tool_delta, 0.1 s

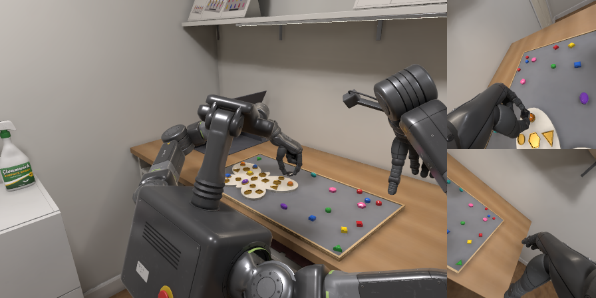R 352 317 598, 0 100 0, 77 0 63, 96, tips 15 -12 123, 21 106 124, 4 106 125, -13 107 122, -28 104 102. L 199 487 1017, 0 100 0, -99 0 15, 9, tips 15 -30 124, 16 -63 125, 7 -45 64, -10 -42 58, -22 -41 52. Base. Camera 561, -2 36 93, 100 6 0

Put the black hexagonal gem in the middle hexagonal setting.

R500500500 L460548501500500513491t501493499i501507498m500501500r500500500l500500500
